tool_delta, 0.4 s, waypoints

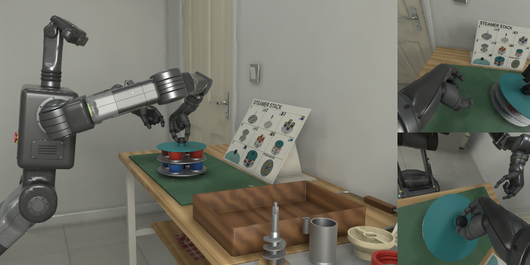R -67 299 1585, 12 99 -8, -84 14 52, 15, tips 15 26 124, 15 68 125, 7 45 63, -10 41 57, -22 41 52. L -185 281 1798, 45 72 -53, -77 0 -64, 33, tips 15 -14 124, 15 -80 125, 7 -43 74, -10 -40 66, -22 -39 59. Base. Camera 443, 0 17 99, 100 0 0

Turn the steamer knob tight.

R498501499500514605485t502518495i503483495m500500500r499501499l500501500 L499500500500500500500t500499500i500500500m500500500r500499499l501500500 B500500500
